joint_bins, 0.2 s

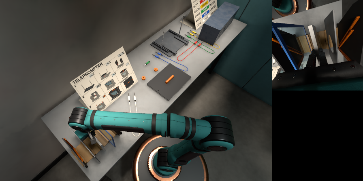R joints -24 -13 112 0 81 36, 482 188 164, 0 0 -100, 20 98 0, 12. Base. Camera 129 304 1058, 29 -46 -84, -85 -53 0

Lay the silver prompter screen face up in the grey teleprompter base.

128 128 127 128 129 128 0 128 128 128
